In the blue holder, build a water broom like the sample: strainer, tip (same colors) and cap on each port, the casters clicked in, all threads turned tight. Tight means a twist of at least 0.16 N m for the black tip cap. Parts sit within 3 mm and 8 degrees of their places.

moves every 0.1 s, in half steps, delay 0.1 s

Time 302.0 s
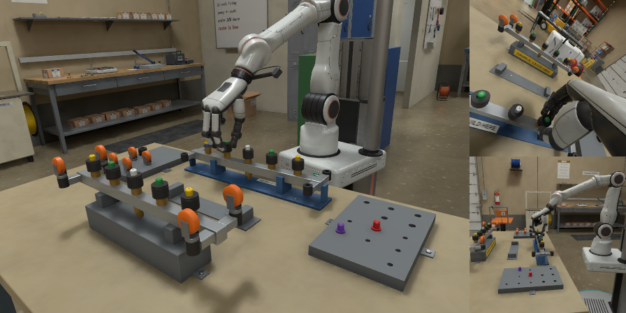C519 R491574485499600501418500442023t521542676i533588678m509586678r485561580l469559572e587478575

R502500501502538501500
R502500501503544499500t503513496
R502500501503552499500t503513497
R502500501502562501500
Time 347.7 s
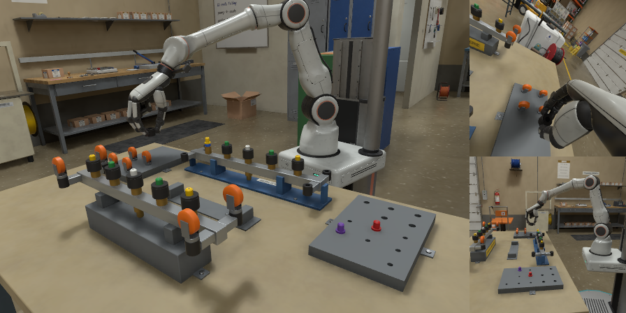C519 R425571526500600502414501449022t521546676i534589678m508589677r486560580l469560572e551482563

R551482472497444498500
R555484469498438496500
R560486468498432496500
R564488466498428496500
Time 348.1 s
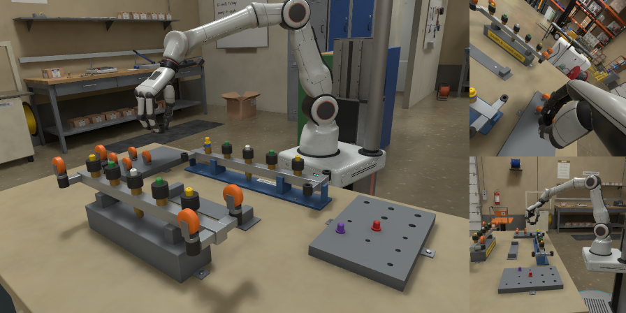C519 R436567520499600501443501418022t521546676i534589678m508589677r486560580l469560572e551482564

R569488462498422496500
R571490459498418496500
R574492459499416494500
R577492458500412493500
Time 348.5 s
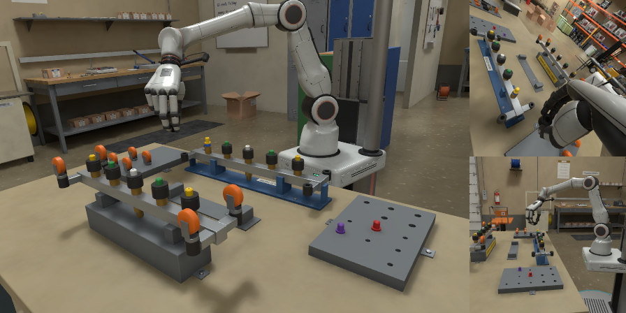C519 R450565512498600501498501400022t521546676i534589678m508589677r486560580l469560572e548483562

R577494458500412493500
R576498455502412494500
R570502461502420494500
R559508467502436494500
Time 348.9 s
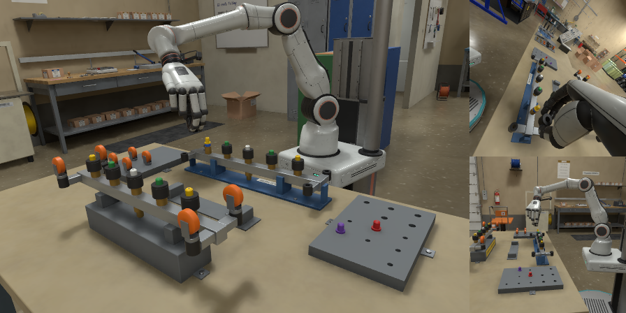C519 R468563502499600500566501425022t521546676i534589678m508589677r486560580l469560572e541487555

R538508480502458494500
R518504491502480494500
hold
hold
